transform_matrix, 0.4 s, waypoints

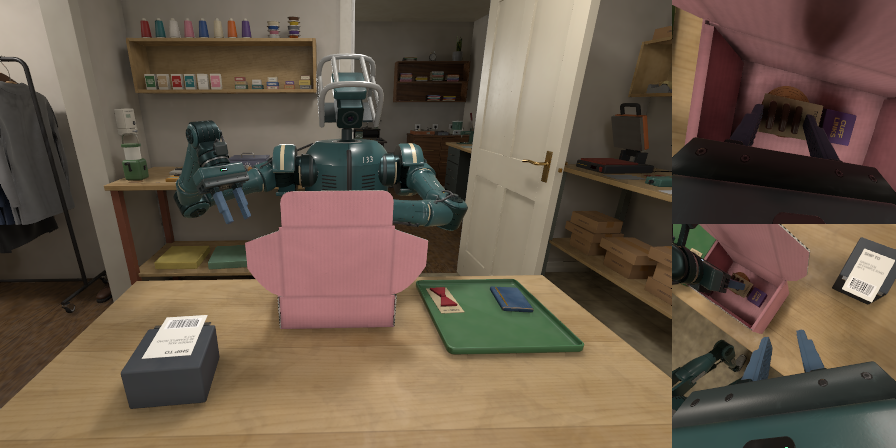R 480 -283 1057, 38 38 -84, 70 -71 -1, 36. L 545 -14 877, 35 0 -94, 0 -100 0, 57. Base. Camera 1244 -84 1303, -94 4 -33, 4 100 0
right matrix: 0.602 0.704 0.377 0.480 0.592 -0.710 0.381 -0.283 0.536 -0.006 -0.844 1.057; gripper: 0.036
left matrix: 0.935 0.002 0.354 0.545 0.001 -1.000 0.003 -0.014 0.354 -0.003 -0.935 0.877; gripper: 0.057
base: 0.000 0.000 0.000

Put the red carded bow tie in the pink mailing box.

right matrix: 0.602 0.704 0.377 0.480 0.592 -0.710 0.381 -0.284 0.536 -0.006 -0.844 1.057
left matrix: 0.937 0.002 0.350 0.539 0.001 -1.000 0.004 -0.012 0.350 -0.003 -0.937 0.935
